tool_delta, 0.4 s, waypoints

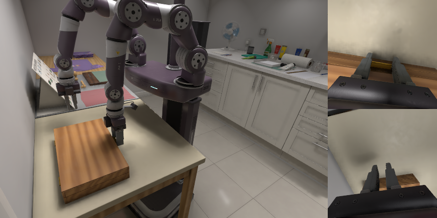R -433 428 788, 0 100 0, 85 0 53, 20. L -173 484 620, 0 100 0, 52 0 -85, 50. Base. Camera 532, 3 47 88, 100 -6 0

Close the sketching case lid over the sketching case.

R500500500 L497500472500501500514 B500500500
